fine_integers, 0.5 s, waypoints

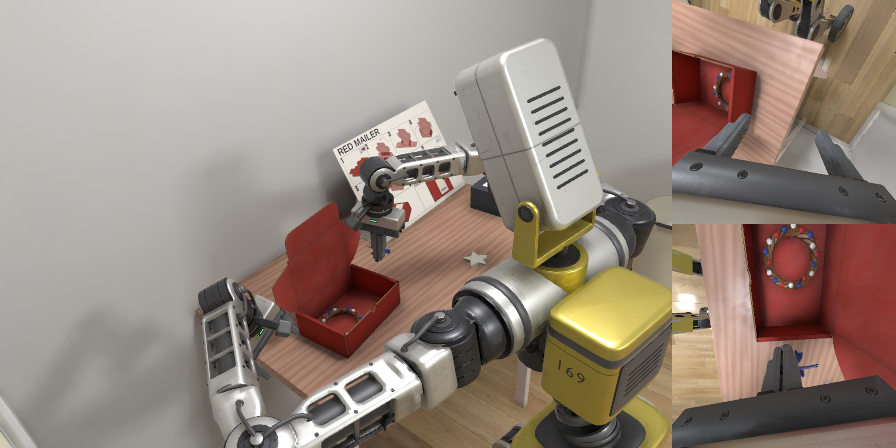R 451 35 138, 7 2 -100, 88 47 7, 1. L 361 361 120, 11 -38 -92, -26 88 -40, 89. Base. Camera -343 607 843, 73 -43 -53, -57 -81 -12
45106,3511,13839,15983,26505,875,105,36131,36105,11983,-4407,29881,-6263,8948,0,0,0

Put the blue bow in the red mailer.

42925,16986,11736,18115,25004,1148,269,36128,36120,11976,-4406,29877,-6282,8948,-2,10,4
